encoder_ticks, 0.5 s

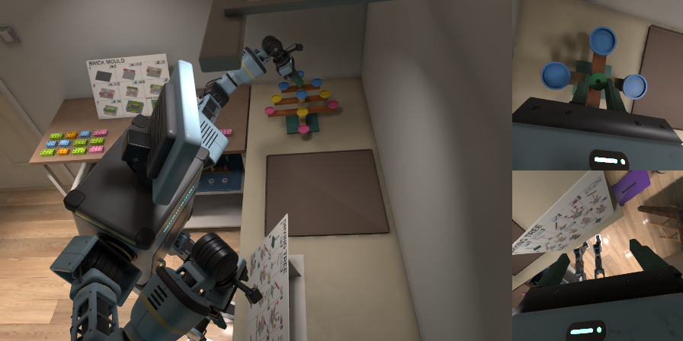R joints 143 43 -87 104 -63 105 -114, 431 -199 403, 0 0 -100, 0 -100 0, 110. L joints -28 64 87 74 -104 88 -25, 228 830 241, 45 17 -88, 35 -94 -1, 28. Torso joints 431. Base. Camera 727 -471 1274, -35 56 -75, 91 39 -12
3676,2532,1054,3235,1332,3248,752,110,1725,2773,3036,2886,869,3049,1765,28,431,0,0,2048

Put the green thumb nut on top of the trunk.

3676,2532,1054,3235,1332,3248,752,110,1726,2769,3030,2888,870,3043,1764,20,431,0,0,2048
